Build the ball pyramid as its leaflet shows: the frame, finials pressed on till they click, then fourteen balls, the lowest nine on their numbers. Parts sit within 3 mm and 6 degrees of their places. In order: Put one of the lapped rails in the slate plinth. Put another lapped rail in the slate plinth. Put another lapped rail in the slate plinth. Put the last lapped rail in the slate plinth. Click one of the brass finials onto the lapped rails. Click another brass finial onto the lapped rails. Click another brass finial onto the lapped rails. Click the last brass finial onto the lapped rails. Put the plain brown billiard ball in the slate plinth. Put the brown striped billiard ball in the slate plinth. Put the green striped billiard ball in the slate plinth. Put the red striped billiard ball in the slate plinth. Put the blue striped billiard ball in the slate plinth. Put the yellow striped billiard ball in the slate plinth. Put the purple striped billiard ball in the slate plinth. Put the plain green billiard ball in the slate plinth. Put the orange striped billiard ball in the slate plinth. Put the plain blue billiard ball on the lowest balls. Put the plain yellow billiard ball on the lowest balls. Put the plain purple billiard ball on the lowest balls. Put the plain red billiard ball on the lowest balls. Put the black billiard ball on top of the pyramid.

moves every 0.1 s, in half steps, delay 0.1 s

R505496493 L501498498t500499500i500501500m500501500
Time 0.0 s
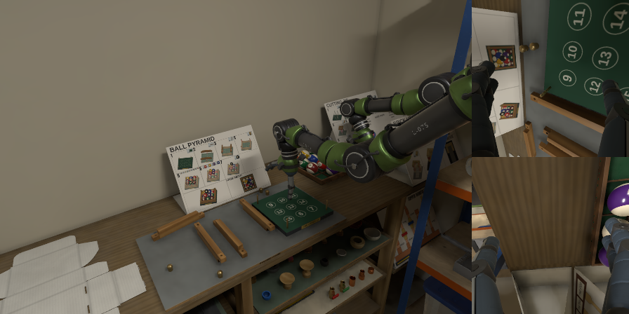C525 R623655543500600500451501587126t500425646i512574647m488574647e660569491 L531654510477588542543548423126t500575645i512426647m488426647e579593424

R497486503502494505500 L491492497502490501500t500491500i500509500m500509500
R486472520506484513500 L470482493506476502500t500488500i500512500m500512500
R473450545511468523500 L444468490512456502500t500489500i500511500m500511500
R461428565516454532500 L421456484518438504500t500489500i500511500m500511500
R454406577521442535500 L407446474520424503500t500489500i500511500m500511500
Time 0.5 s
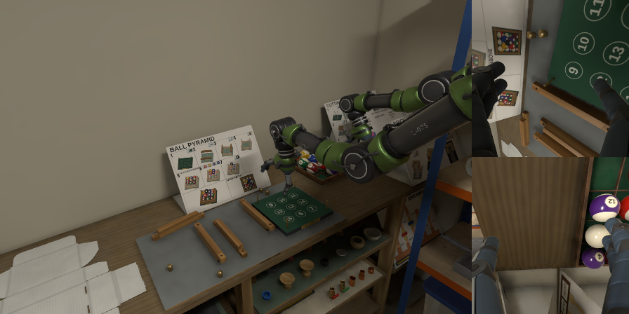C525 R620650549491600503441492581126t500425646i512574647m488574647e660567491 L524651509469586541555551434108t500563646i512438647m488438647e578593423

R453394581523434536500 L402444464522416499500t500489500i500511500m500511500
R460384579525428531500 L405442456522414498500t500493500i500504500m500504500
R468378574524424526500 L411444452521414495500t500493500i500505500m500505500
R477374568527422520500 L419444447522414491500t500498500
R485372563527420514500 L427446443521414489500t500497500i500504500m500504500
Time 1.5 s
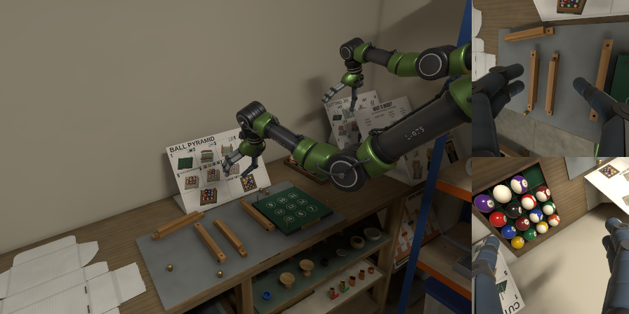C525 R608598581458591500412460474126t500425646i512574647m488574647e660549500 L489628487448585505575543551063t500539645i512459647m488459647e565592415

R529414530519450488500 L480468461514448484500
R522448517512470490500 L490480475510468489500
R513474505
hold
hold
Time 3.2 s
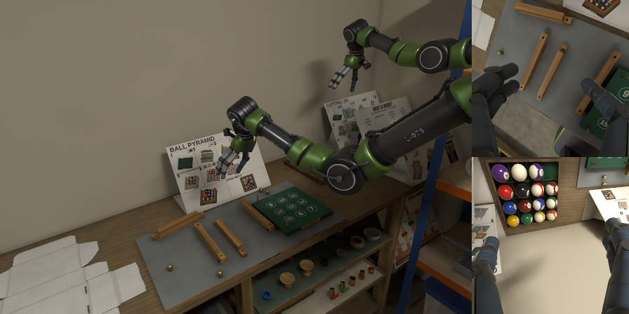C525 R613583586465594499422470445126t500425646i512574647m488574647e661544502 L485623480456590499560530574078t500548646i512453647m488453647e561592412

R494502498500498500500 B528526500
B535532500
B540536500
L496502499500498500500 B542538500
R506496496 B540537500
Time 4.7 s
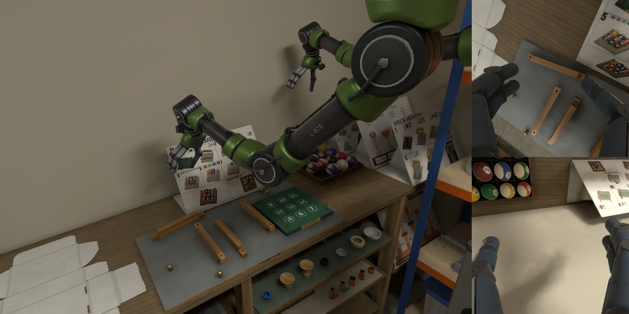C525 R570583600465594499422470445126t500425646i512574647m488574647e617544517 L442622495455589499559530575078t500548646i512453647m488453647e517592427

hold
hold
hold
hold
hold
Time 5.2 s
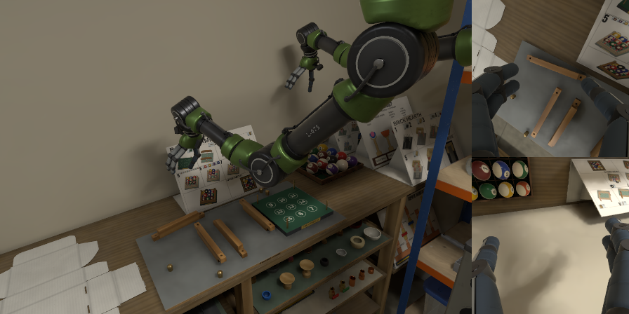C525 R568583601465594499422470445126t500425646i512574647m488574647e617544517 L440623495456590498559530575078t500548646i512453647m488453647e517592427

hold
R501502496 L501502498
R501512496e499502502 L501510498e497508503
R504526495e499518502 L503524499e497524503
R504542495e499532502 L503540499e497540503
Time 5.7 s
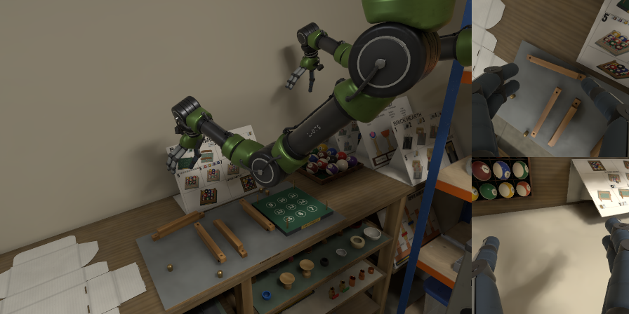C525 R569584601465594499422470445126t500425646i512574647m488574647e617544517 L441624495456590499559530575078t500548646i512453647m488453647e517592427

R506554496e499542502 L503554499e499548504
R503562497e499546502 L503564499e499550502
R503558497e499544502 L503560499e499550502
R503552497e499542502 L503552499e499548504
R504550495e499542502 L503548499e499548504
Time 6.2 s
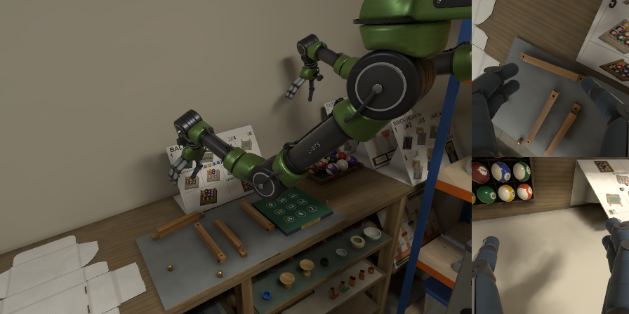C525 R569596601465594499422470445126t500425646i512574647m488574647e617556517 L441636495456590498559530575078t500548646i512453647m488453647e517603426

R504548495e499540502 L503546497e497546503
R504548495e499538502 L503548497e497546503
R503546497e499538502 L503546499e497544503
R503546497e499538502 L503546499e496544505
R503544497e499538502 L501544498e496544505
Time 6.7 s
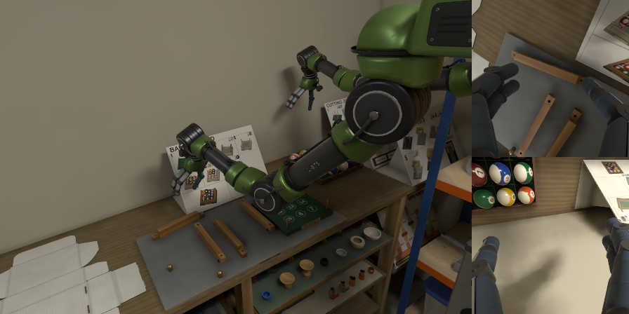C525 R569607600465594499422470445126t500425646i512574647m488574647e617567517 L441647495456590498559530575078t500548646i512453647m488453647e517614426

R504538495e499534504 L501536498e496544505
R504524495e499522504 L503522499e496532505
L503508499
hold
hold
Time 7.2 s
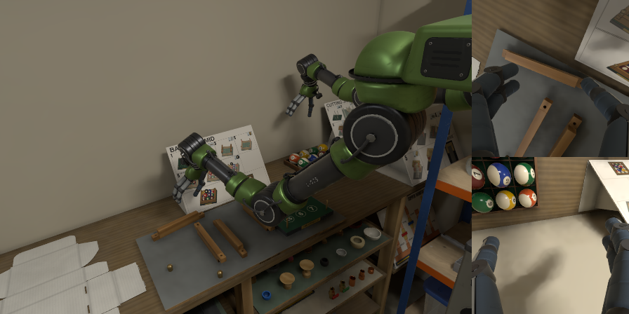C525 R569615600465594499422470445126t500425646i512574647m488574647e617575517 L441654495456590499559530575078t500548646i512453647m488453647e517623427

hold
hold
hold
L497496490501484496500t500495500i500505500m500505500
L491494479503464492500
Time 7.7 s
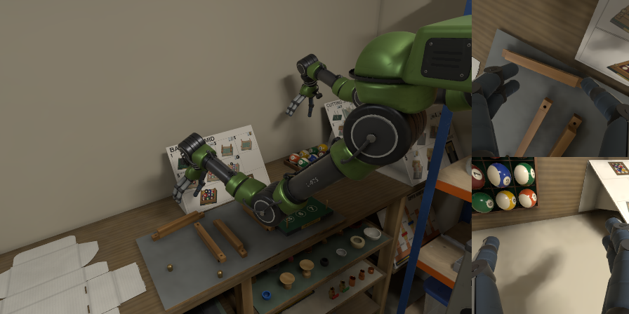C525 R569615600465594499422470445126t500425646i512574647m488574647e617575517 L441654495456590498559530575077t500548646i512453647m488453647e517623427

L485490467507440488500
L482490461508424484500t500497500
L482488463513414481500t500492499i500506499m500506499
L484488468516412480500t500497500i500502500m500502500
L485486477520410480500t500501500i500501500m500501500
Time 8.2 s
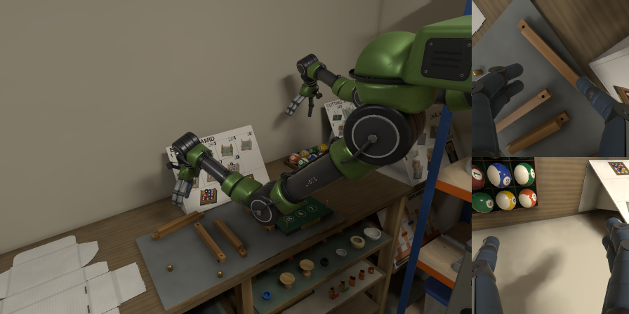C525 R569615600465594499422470445126t500425646i512574647m488574647e617575517 L438653489469594486523522595066t500541646i512459647m488459647e515622426

L487486484523412479500i500498500m500498500
L486488493527412480500
L484496498530416481500i500499500m500499500
L486528503527430484500
L490562505521450489500
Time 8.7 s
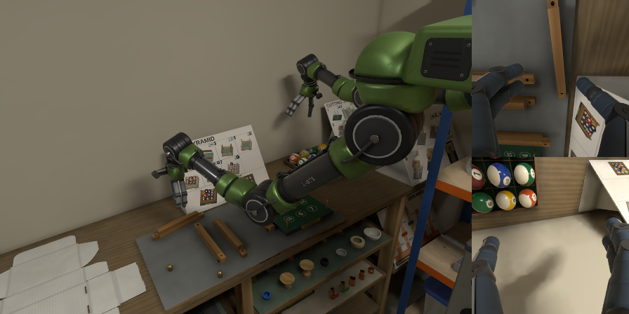C525 R569615600465594499422470445126t500425646i512574647m488574647e617575517 L434651486495600493454504589066t500542646i512459646m488459646e511620424

L497578503513472494500
L500572500
L503544499
hold
hold
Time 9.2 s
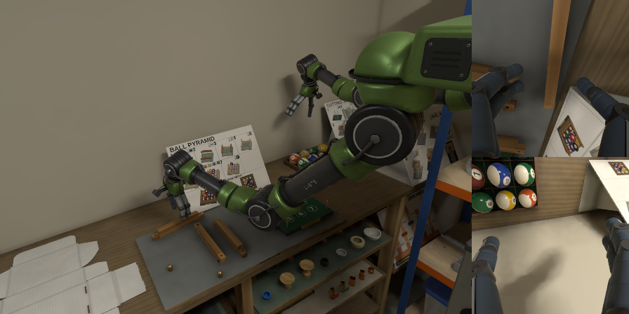C525 R569615600465594499422470445126t500425646i512574647m488574647e617575517 L433665487500600500439500580066t500542646i512459646m488459646e513623422

hold
hold
L496512499t500492500i500508500m500508500
L492528499t500488500i500512500m500512500
L489544500t500488500i500512500m500512500
L494550500t500488500i500512500m500512500
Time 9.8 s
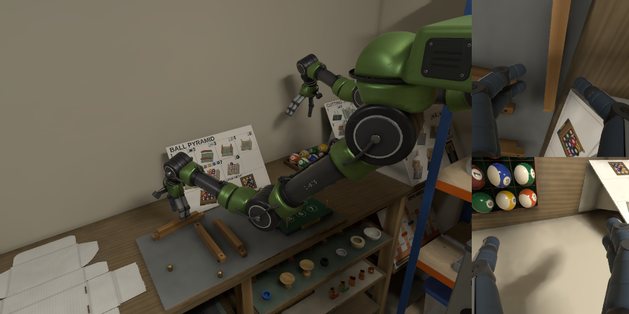C525 R569615600465594499422470445126t500425646i512574647m488574647e617575517 L432668487500600500440500580055t500536646i512465647m488465647e512622422

L498548499500500500500t500488500i500512500m500512500
L501538498t500488500i500512500m500512500
L503522499t500489500i500512500m500512500
L503508499t500493498i500505499m500505499
Lt500499500i500503500m500503500
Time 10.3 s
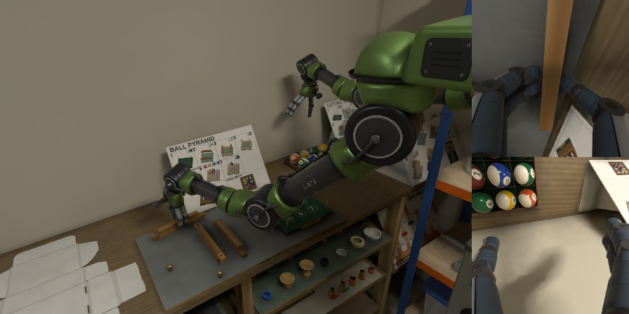C525 R569615600465594499422470445126t500425646i512574647m488574647e617575517 L431678487500600500440500580020t500519646i512482647m488482647e512622422

Lt500494498i500505499m500505499
Lt500487495i500510497m500510497
Lt500480491i500515494m500515494
hold
Lt500483493i500514495
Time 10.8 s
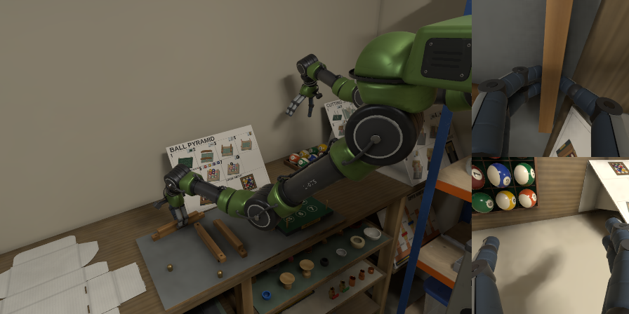C525 R569615600465594499422470445126t500425646i512574647m488574647e617575517 L431678487500600500440500580015t500516645i512484647m488484647e512622422

Lt500484494i500513495m500513495
hold
hold
L503492499
L503468499
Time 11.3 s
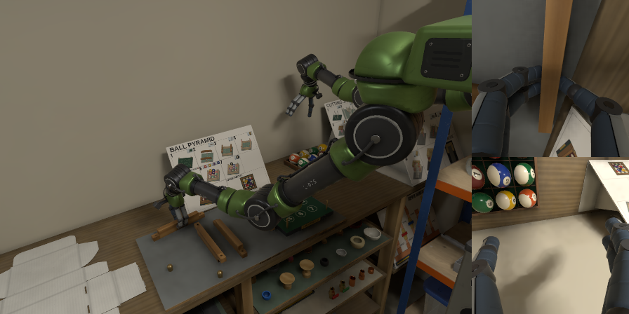C525 R569615600465594499422470445126t500425646i512574647m488574647e617575517 L431678487500600500440500580015t500516645i512484646m488484646e512622422

L503438499t500485494
L503402499i500512495m500512495
L504378500500502500500t500486494
L513368499497512503500
L526378499490524509500
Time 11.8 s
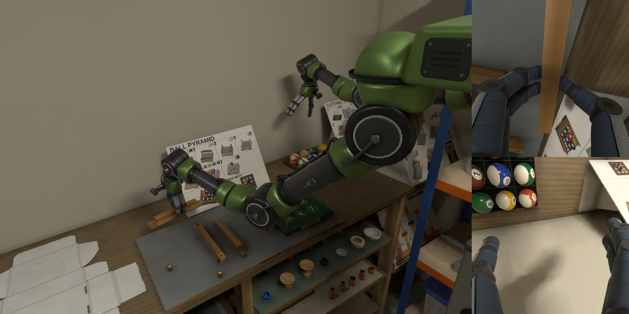C525 R569615600465594499422470445126t500425646i512574647m488574647e617575517 L431661487500600500440500580015t500516645i512484646m488484646e511621422

L548416498483546517500
L565456496478564524500
L576486496475576527500
L578494497474578531500
L578498497474580531500
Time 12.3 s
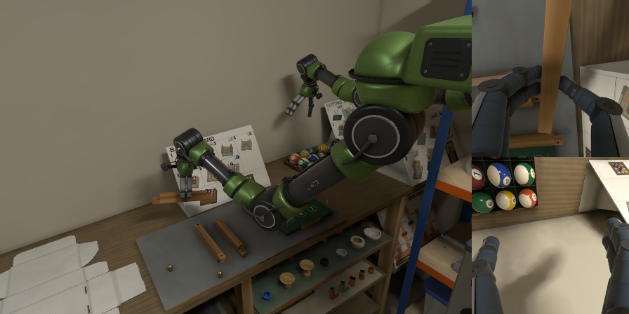C525 R569615600465594499422470445126t500425646i512574647m488574647e617575517 L442647486481598490477506597015t500516645i512484646m488484646e516624423

L576500496474580531500
L572500495474580531500
L570500494474578531500
L569500493473578533500
L567500493473578533500
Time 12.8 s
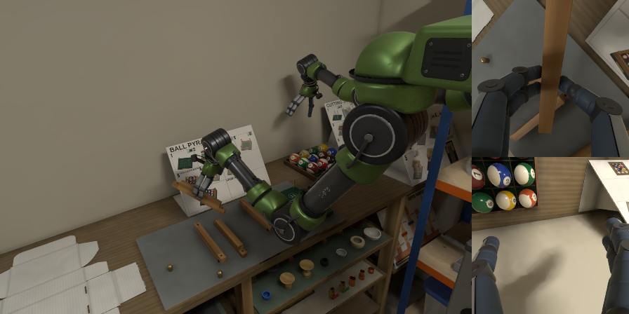C525 R569615600465594499422470445126t500425646i512574647m488574647e617575517 L457647486452587492533527590015t500516645i512484646m488484646e530634420

L565500492473580533500
L562500493475578533500
L558502492475578533500
L557502491475578533500
L555500490475578533500t500485494i500513495m500513495
